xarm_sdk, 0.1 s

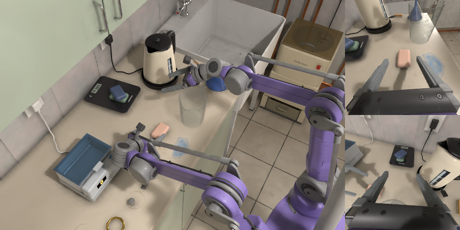R 614 -247 179, 79 19 -58, 24 -97 0, 80. L 580 -70 67, 6 -84 -53, -100 -7 0, 80. Camera 106 551 1180, 32 -52 -79, -86 -52 -1
right.set_servo_cartesian([614.3, -246.6, 178.9, -179.6, -54.6, 13.3])
right.set_gripper_position(850)
left.set_servo_cartesian([580.2, -69.6, 67.3, 179.7, -57.9, -85.4])
left.set_gripper_position(850)

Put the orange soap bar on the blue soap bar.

right.set_servo_cartesian([614.5, -246.8, 178.7, -179.6, -54.6, 13.3])
left.set_servo_cartesian([580.3, -81.3, 49.3, 179.7, -57.9, -85.9])
